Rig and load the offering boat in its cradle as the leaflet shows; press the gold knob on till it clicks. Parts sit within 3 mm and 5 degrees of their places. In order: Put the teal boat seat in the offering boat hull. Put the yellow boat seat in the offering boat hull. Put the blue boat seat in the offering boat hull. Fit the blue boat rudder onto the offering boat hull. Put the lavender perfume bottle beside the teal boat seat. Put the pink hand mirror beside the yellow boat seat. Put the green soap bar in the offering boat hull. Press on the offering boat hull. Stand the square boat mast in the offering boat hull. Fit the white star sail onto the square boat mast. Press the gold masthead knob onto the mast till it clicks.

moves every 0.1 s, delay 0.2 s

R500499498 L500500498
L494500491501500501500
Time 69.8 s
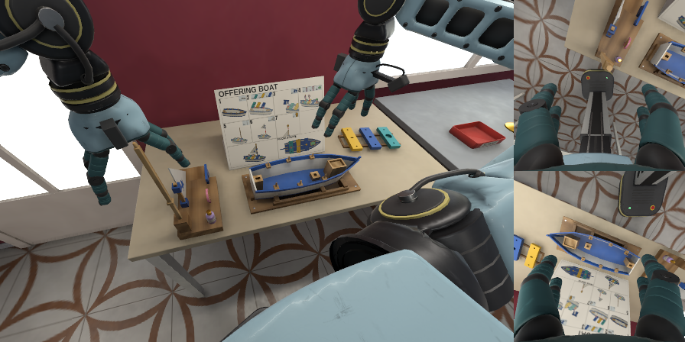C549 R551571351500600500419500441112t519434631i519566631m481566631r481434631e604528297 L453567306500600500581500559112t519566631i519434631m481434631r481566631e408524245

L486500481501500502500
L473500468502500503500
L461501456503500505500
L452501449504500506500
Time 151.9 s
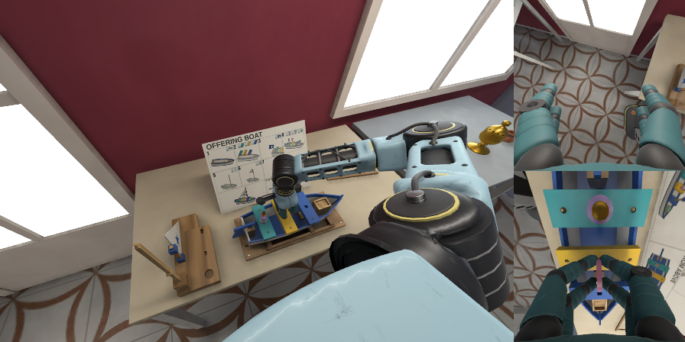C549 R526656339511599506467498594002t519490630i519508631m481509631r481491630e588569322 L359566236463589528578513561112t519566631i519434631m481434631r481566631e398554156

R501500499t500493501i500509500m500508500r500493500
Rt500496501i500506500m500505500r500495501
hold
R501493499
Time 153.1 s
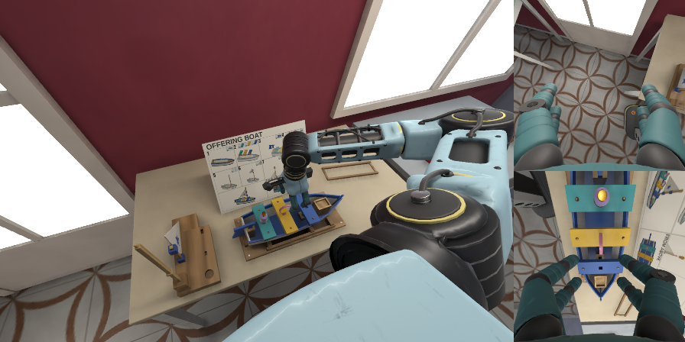C549 R532635339511599506467498594056t519464631i519536631m481535631r481464631e595559317 L359566236463589528578513561112t519566631i519434631m481434631r481566631e398554156

R531474497
R520483497500500500500
R511491498
R505496499
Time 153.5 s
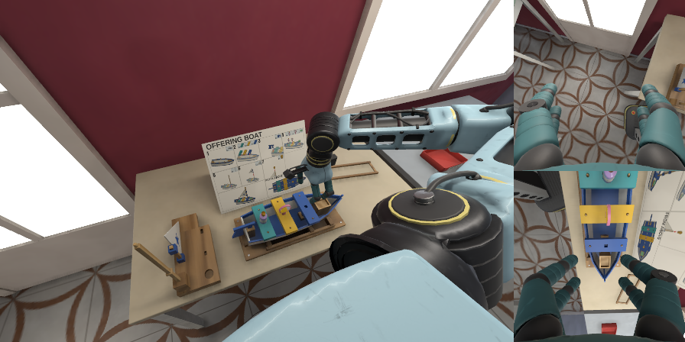C549 R544624339510599506467498594057t519463631i519537631m481537631r481463631e604547306 L359566236463589528578513561112t519566631i519434631m481434631r481566631e398554156

hold
hold
hold
hold
B503496500
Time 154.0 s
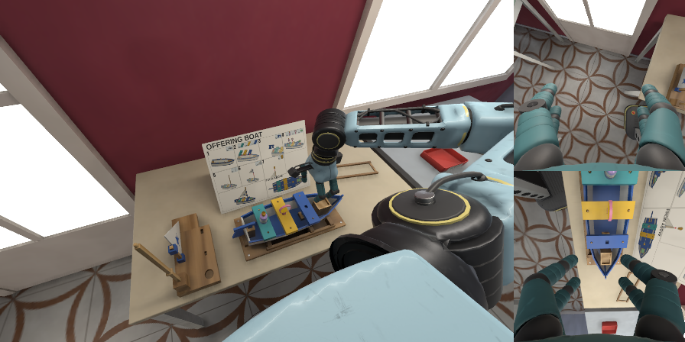C549 R545622338511599506467498594057t519463631i519537631m481537631r481463631e605544303 L359566236463589528578513561112t519566631i519434631m481434631r481566631e398554156

B508488500
B515479500
B521471499
B526464499
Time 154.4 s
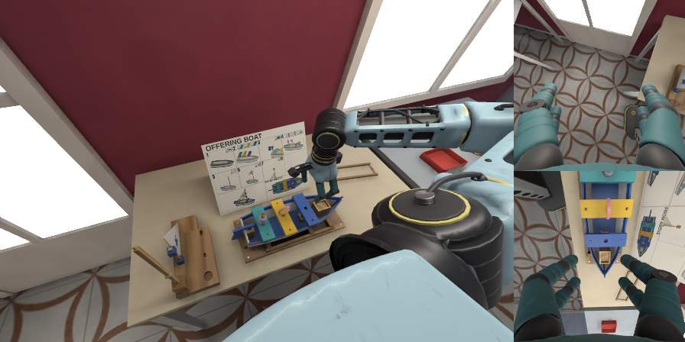C549 R546622339511599506467498594057t519463631i519537631m481537631r481463631e606545304 L359566236464589528578513561112t519566631i519434631m481434631r481566631e398554157

B530458499
B534453499
B536449499
B538447499
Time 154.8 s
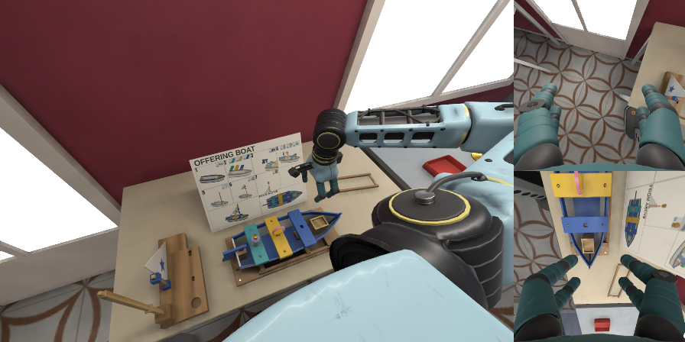C549 R546622339511599506467498594057t519463631i519537631m481537631r481463631e605544300 L359566236463589528578513561112t519566631i519434631m481434631r481566631e397554153

B538446499
B538447499
B536449499
B533453499
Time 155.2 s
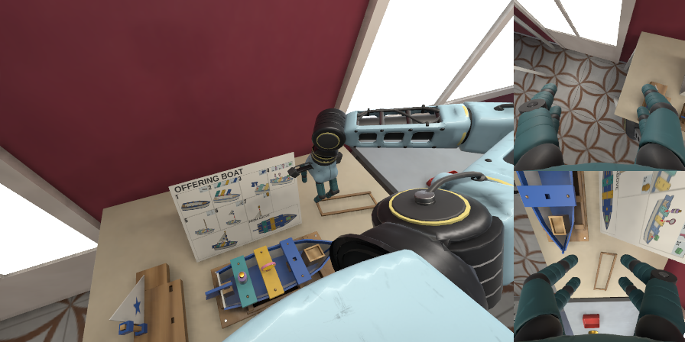C549 R545622338511599506467498594057t519463631i519537631m481537631r481463631e604545300 L359566236463589528578513561112t519566631i519434631m481434631r481566631e397554153

B530458499
B526464499
B520472499
B514480500
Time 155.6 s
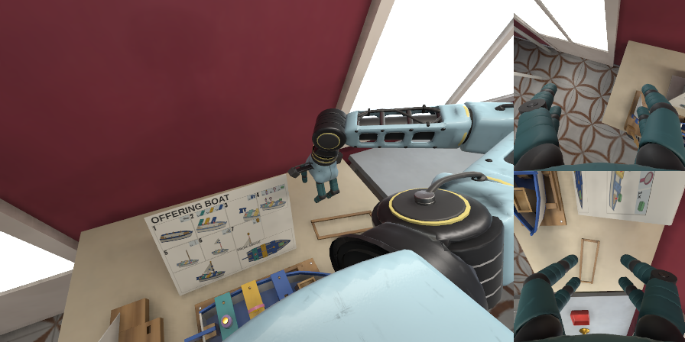C549 R545622338510599505467498594057t519463631i519537631m481537631r481463631e604544300 L359566235463589528578514561112t519566631i519434631m481434631r481566631e397554152

B508488500
hold
hold
hold
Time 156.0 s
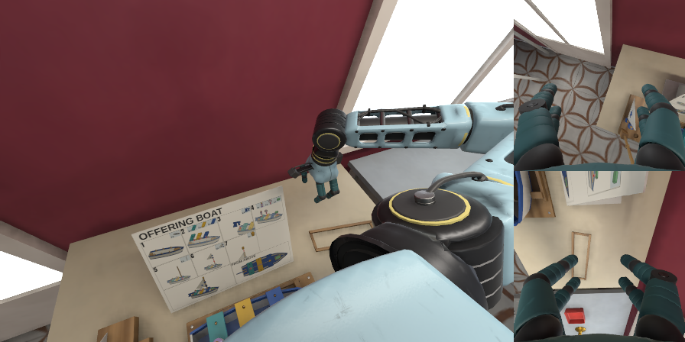C549 R545622337511599505467498594057t519463631i519537631m481537631r481463631e605544301 L359566235463589528578514561112t519566631i519434631m481434631r481566631e398554154

hold
hold
hold
hold
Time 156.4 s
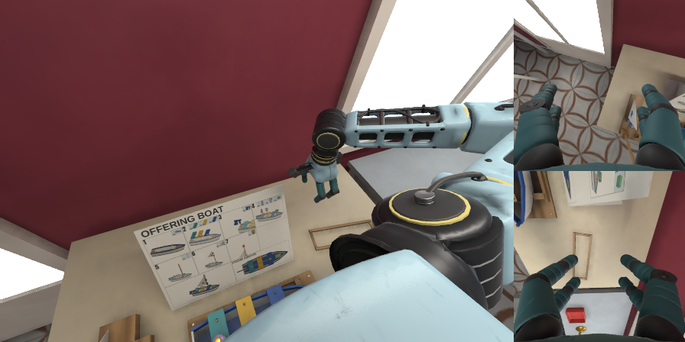C549 R546622339511599506467498594057t519463631i519537631m481537631r481463631e606545304 L359566236463589528578513561112t519566631i519434631m481434631r481566631e398554157

hold
hold
hold
hold
